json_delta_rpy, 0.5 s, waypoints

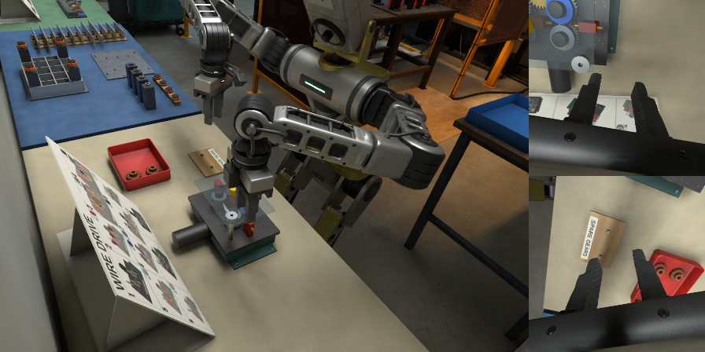R 360 -122 1022, 1 0 -100, 92 40 1, 36. L 501 194 1009, 0 0 -100, 28 96 0, 36. Base. Camera 857 584 1517, -56 -55 -62, -75 65 10

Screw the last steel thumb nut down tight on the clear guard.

{"right": {"position": {"x": 0.0, "y": 0.0, "z": -0.2}}, "left": {"position": {"x": 12.1, "y": 82.6, "z": 22.2}, "rotation": {"roll": 0.1, "pitch": 0.1, "yaw": 0.0}}}
